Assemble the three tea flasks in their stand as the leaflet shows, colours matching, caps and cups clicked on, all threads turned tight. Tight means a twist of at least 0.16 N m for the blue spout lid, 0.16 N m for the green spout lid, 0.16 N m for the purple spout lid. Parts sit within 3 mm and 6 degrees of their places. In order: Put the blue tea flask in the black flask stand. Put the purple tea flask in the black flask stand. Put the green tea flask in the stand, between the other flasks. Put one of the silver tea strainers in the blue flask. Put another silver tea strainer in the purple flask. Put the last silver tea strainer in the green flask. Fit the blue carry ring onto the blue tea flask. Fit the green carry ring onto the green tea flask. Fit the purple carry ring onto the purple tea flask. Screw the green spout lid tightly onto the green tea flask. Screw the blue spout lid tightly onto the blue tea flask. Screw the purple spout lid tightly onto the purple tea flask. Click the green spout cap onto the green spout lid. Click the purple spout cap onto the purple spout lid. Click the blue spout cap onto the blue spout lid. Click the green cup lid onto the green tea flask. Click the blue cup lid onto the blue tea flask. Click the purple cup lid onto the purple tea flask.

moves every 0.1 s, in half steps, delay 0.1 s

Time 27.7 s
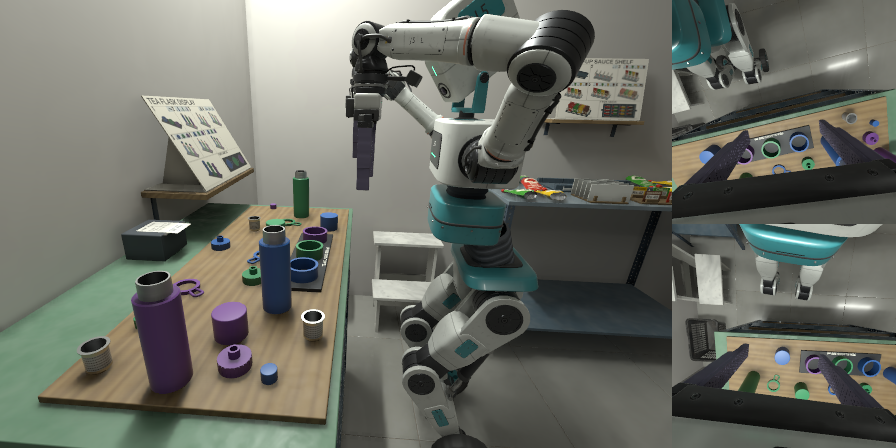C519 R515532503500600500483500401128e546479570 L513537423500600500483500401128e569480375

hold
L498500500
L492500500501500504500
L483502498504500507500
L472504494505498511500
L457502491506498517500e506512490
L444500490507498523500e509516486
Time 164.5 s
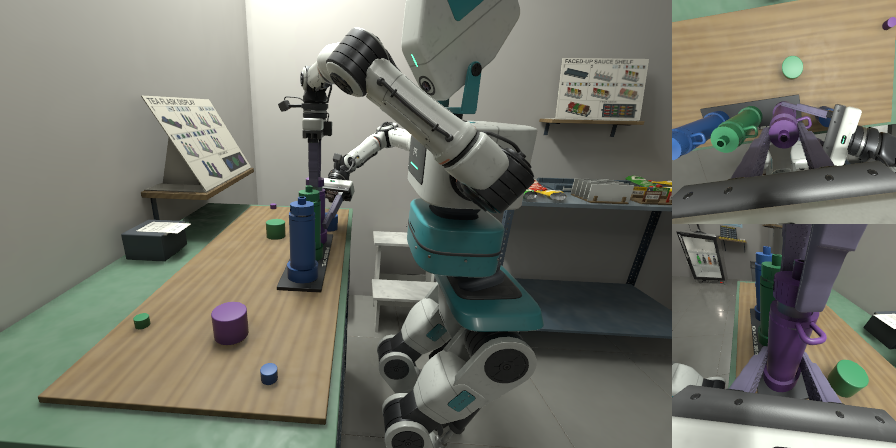C519 R481579471465550421408500540057e549523582 L483550473500600500528500596050e503482401

L500502500500608500500
L500502500500608500500
L500502500500610500500
L498502500500610500500
L498502500500608500500
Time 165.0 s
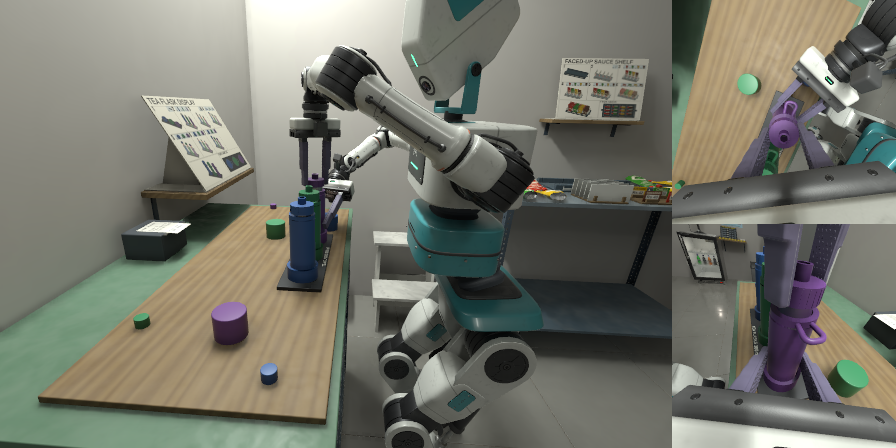C519 R481579471465550421408500540057e549523582 L483550474500600500594500535050e499488400

L500502500500608500500e490516500
L500502500500608500500
L500502500500608500500
L500502500500608500500
L500502500500608500500
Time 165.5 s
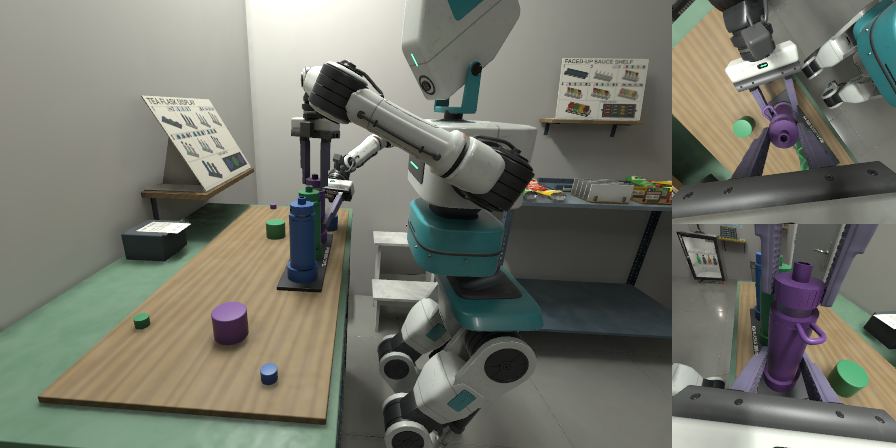C519 R481579471465550421408500540057e549523582 L483550473500600500571500429050e496495400

L500502500498608500500
L500502500498608500500
L500502500500608500500
L500502500500610500500
L500502500500610500500e497510503
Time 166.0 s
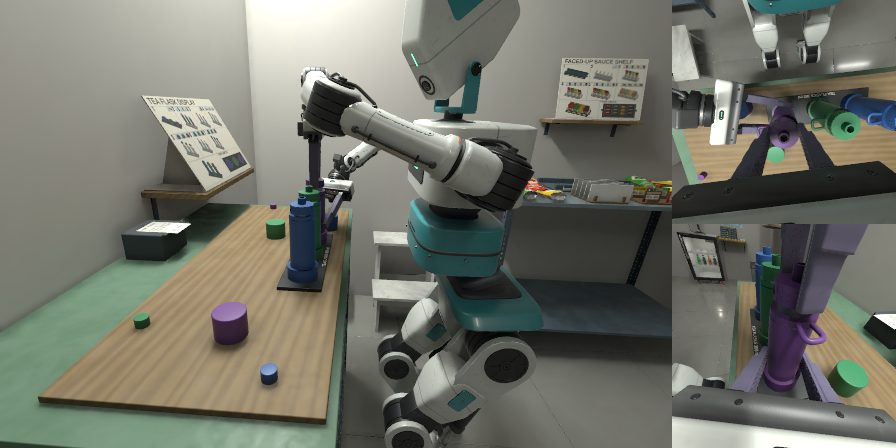C519 R481579471465550421408500540057e549523582 L483550473500600500475500403050e493500401

L500502500498608500500
L500502500498606500500
L500502500500598500500
L500502500500582500500
L500502500500548500500
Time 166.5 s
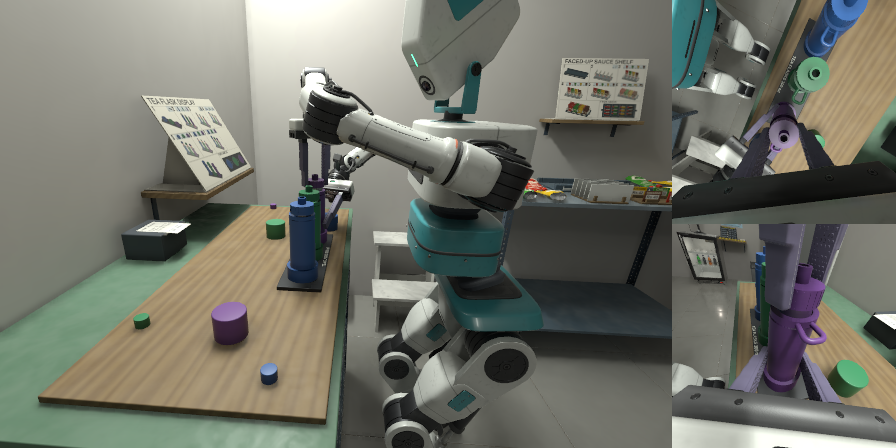C519 R481579471465550421408500540057e549523582 L483550474500600500409500459050e493503402

hold
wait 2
L500502500500500500510
L500502500500500500508
hold
hold
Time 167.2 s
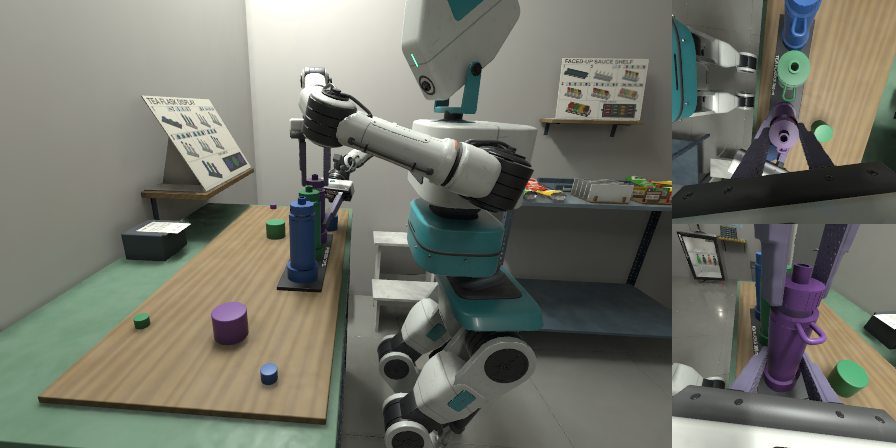C519 R481579471465550421408500540057e549523582 L483550473500600500402500479051e493504402

hold
hold
L498500500500482500500
L498500500500448500500
L500498500500420500500
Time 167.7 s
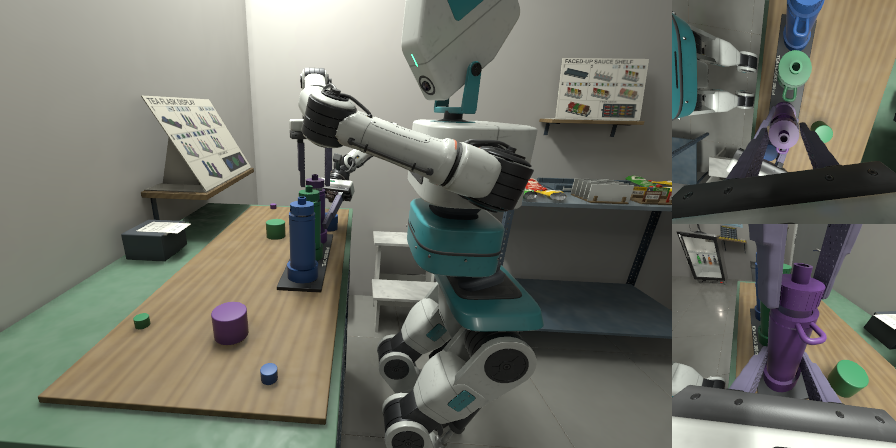C519 R481579471465550421408500540057e549523582 L482551473500600500403500474058e493503402

L502498500500402500500e508474498
L502500500500394500500e513460495
L500500500500392500500
L498498500500392500500
L500500500500392500500
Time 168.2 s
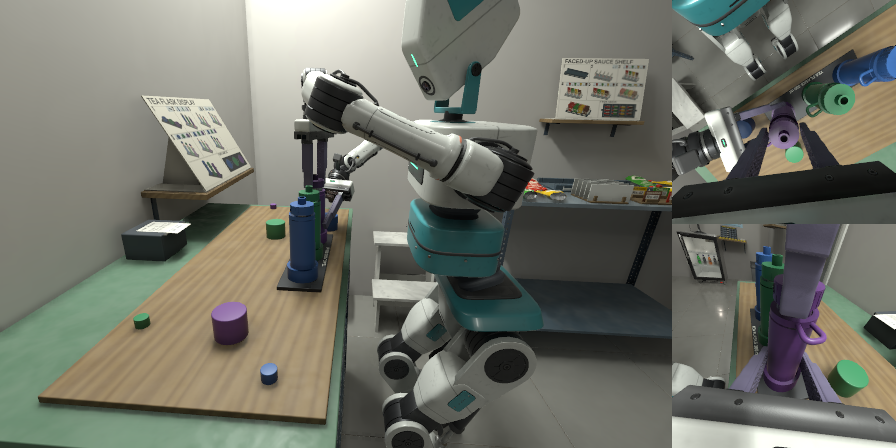C519 R481579471465550421408500540057e549523582 L483551474500600500471500404058e495496401

L500500500500392500500e511476495
L500500500502392500500
L500498500502390500500
L500500500500390500500
L500500500500392500500
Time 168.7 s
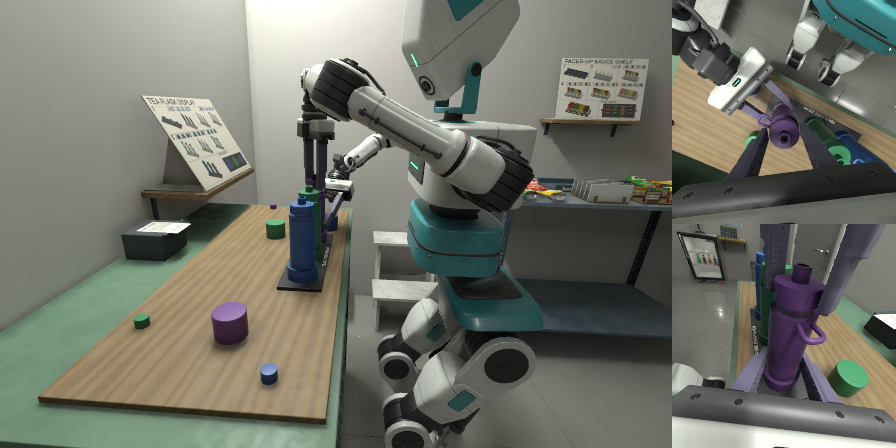C519 R481579471465550421408500540057e549523582 L482550474500600500560500420058e497491400

L500500500500392500500
L500500500500392500500e516474500
L500500500500392500500
L500500500500392500500e510484500
L500500500502392500500
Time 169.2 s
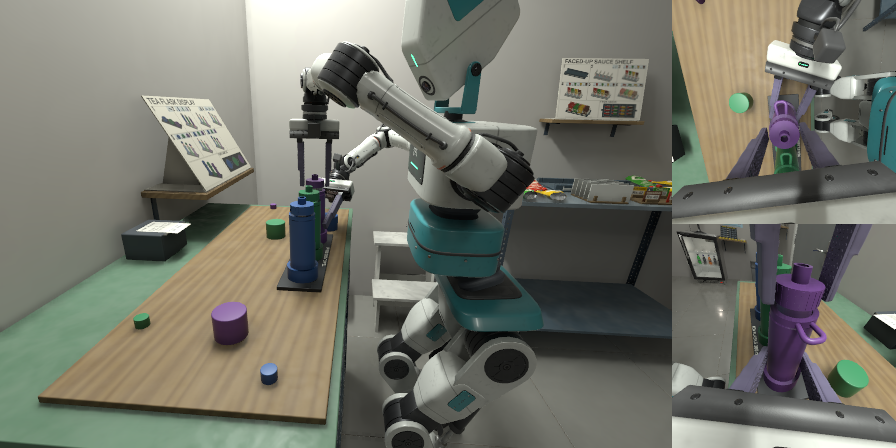C519 R481579471465550421408500540057e549523582 L482550473500600500598500521058e501485401

L500500500500392502500
L502500500500392500500
L500500502500392500500
L500500500500392500500
L500498500500392500500e526472509
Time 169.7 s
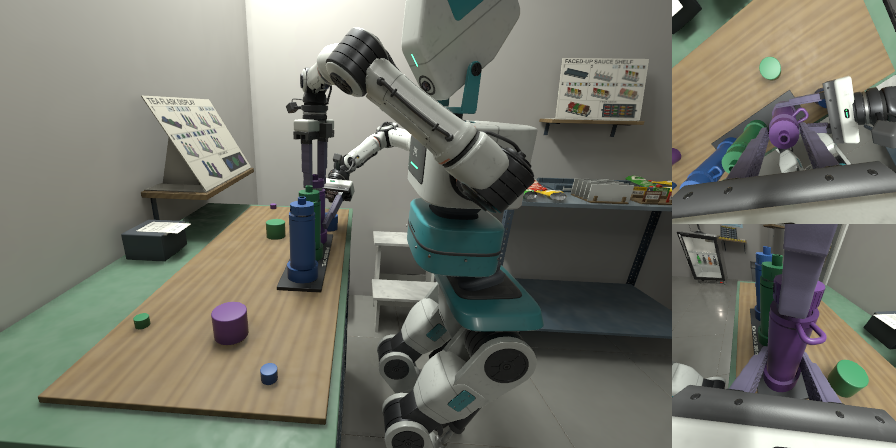C519 R481579471465550421408500540057e549523582 L482551474500600500531500595058e506479402

L500500498500392500500
L500500500500392500500
L500500500500392500500
L500498500500392500500
L500500500500392500500
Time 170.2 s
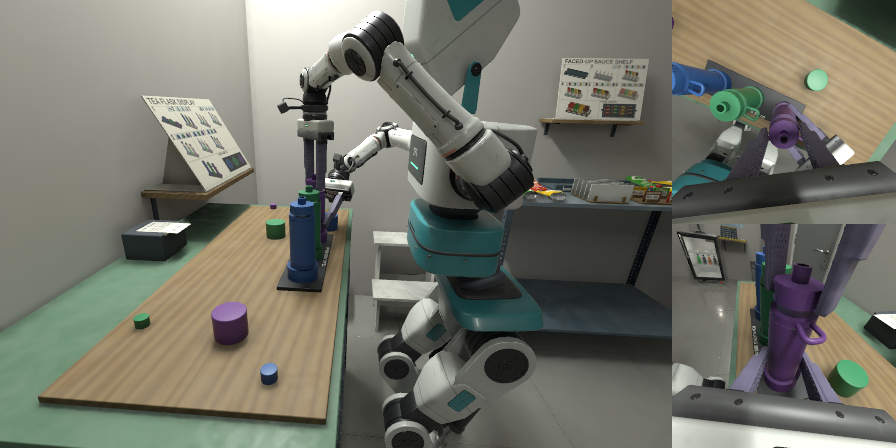C519 R481579471465550421408500540057e549523582 L482551473500600500442500582058e511473405

L500500500500392500500
L500500500500392500500e536478523
L500500500500398500500
L500500500500410500500
L500500500500436500500
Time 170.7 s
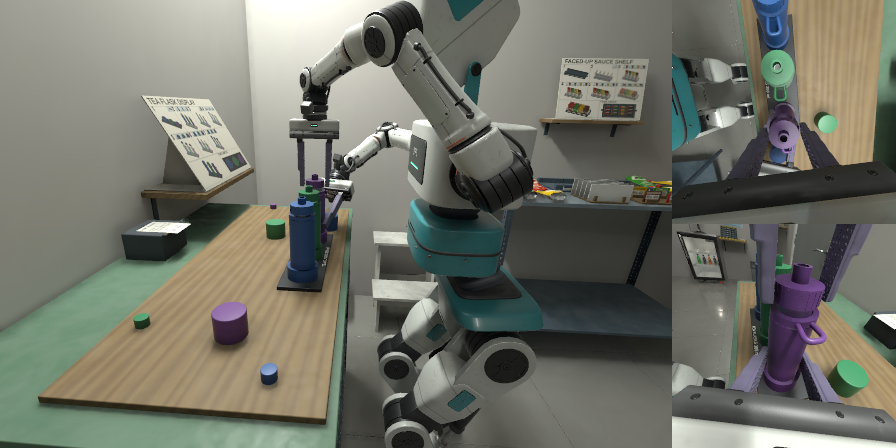C519 R481579471465550421408500540057e549523582 L482551473500600500400500494058e520468410

L500500500500470500500
hold
hold
L500500500500502500485
hold
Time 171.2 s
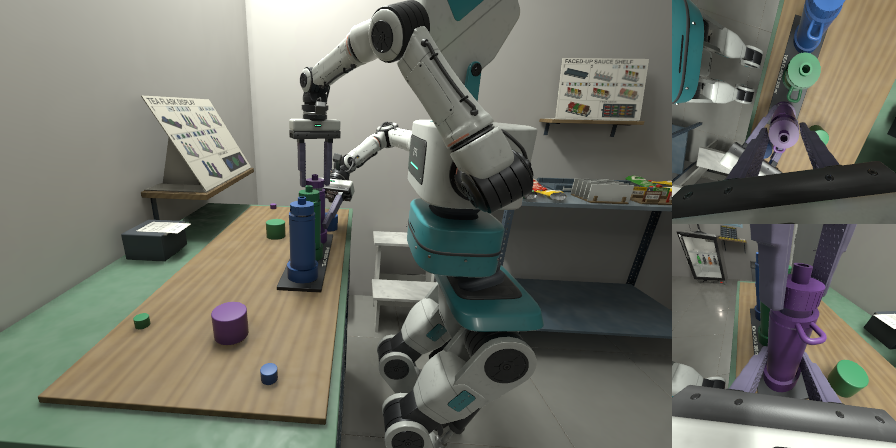C519 R481579471465550421408500540057e549523582 L482551474500600500406500465058e523467412

hold
hold
hold
hold
L500500500500518500500
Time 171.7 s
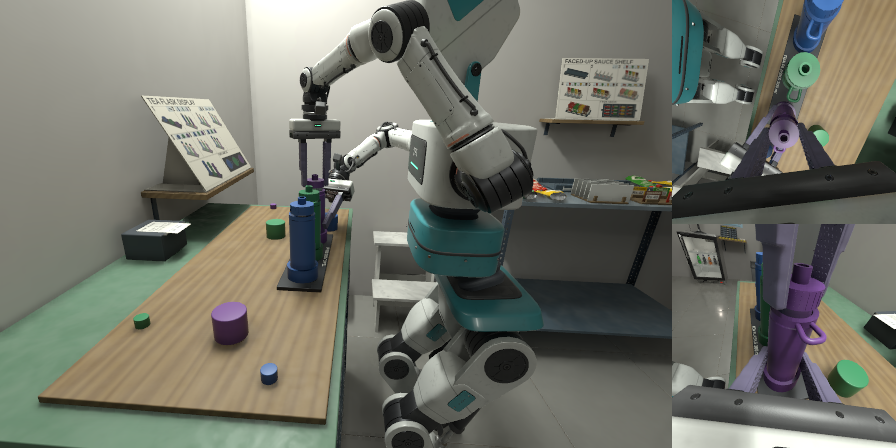C519 R481579471465550421408500540057e549523582 L482551474500600500406500465050e523467412

L500500500500550500500
L500500500500578500490
L500500500500596500500
L500500500500604500500
L500500498500608500500
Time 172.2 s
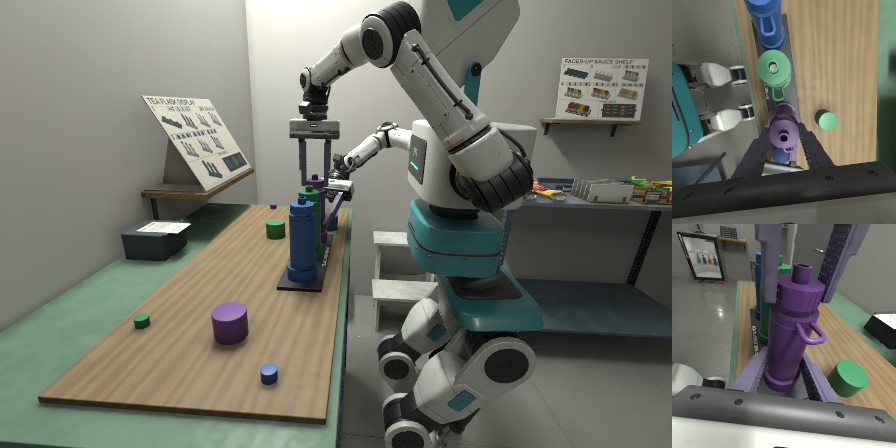C519 R481579471465550421408500540057e549523582 L483551474500600500404500528050e516470407

L500500498500608500500
L500500500500606500500
L498500500498606500500e477520491
L498500500500606500500
L500500500500606500500
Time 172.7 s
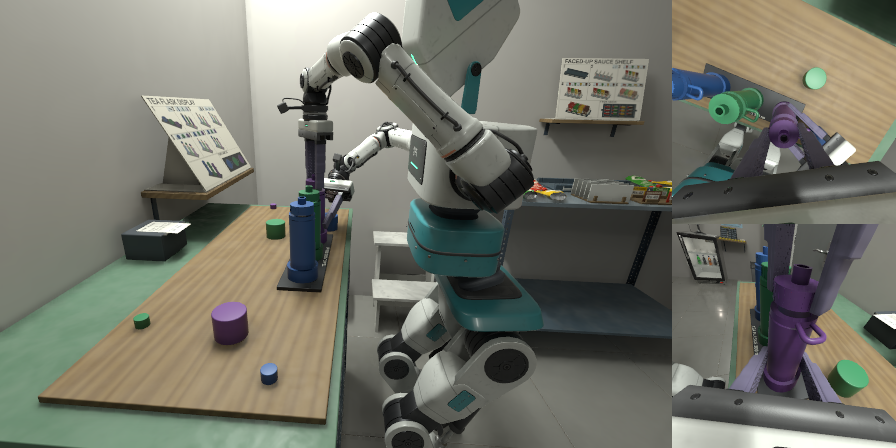C519 R481579471465550421409500540057e549523582 L483551474500600500474500597050e508477403

L500500500500608502500
L500500500500608500500
L500500500500606500500
L498500500500606500500e487520495
L500500500500608500500
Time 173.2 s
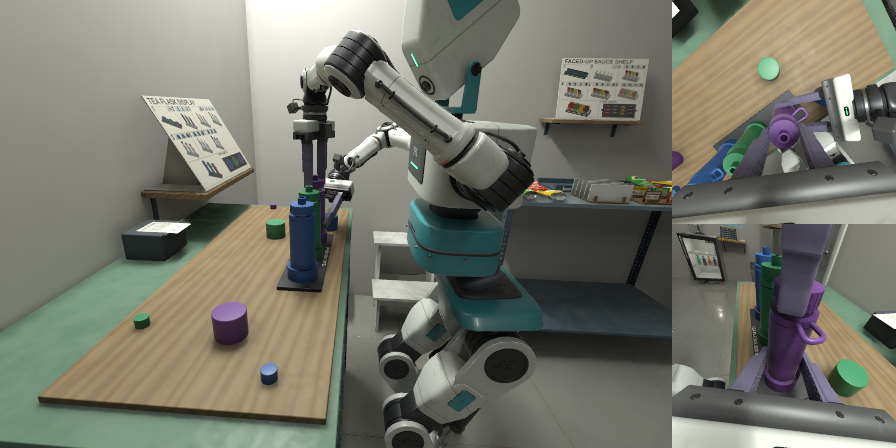C519 R481579471465550421408500540057e549523582 L483551473500600500561500579050e503482401

L500500500500608500500
L500502500500606500500
L500502500500606500500
L500500500500608500500
L500500500500608500500e492516500
